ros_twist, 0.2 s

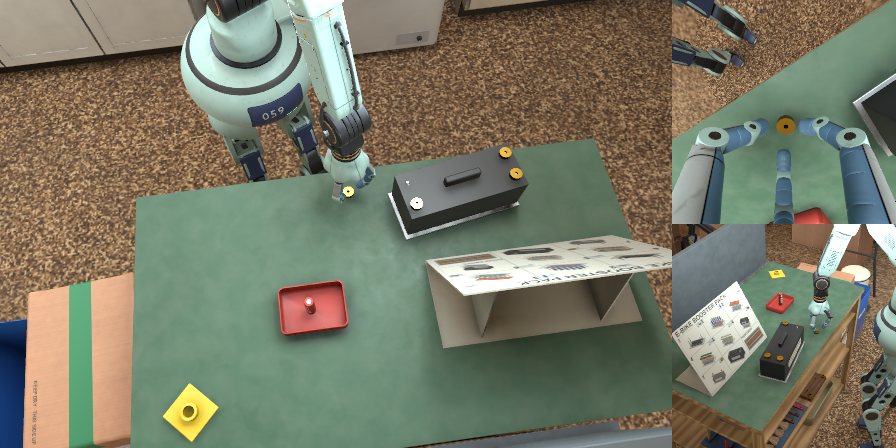R 378 32 44, 0 0 -100, 99 10 0, 39, tips 0 -28 147, 24 14 147, -24 14 147. Base. Camera 850 -241 1097, -35 18 -92, 51 86 -3

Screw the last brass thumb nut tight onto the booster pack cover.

twist: {linear: {x: 0.006, y: 0.006, z: -0.058}, angular: {x: 0.00, y: 0.00, z: 0.00}}
gripper: {position: 0.039}
thumb: {thumb_x: 0.000, thumb_y: 0.000, thumb_z: 0.000}
index: {index_x: 0.000, index_y: 0.000, index_z: 0.000}
middle: {middle_x: 0.000, middle_y: 0.000, middle_z: 0.000}
cmd_vel: {linear: {x: 0.000, y: 0.000}, angular: {z: 0.00}}
